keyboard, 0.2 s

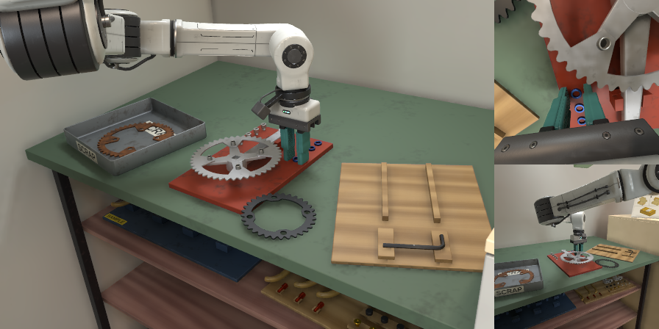R 55 551 1021, 0 100 0, -78 0 62, 24. Base. Camera 575, -4 48 87, 100 9 0

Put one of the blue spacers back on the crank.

> x24
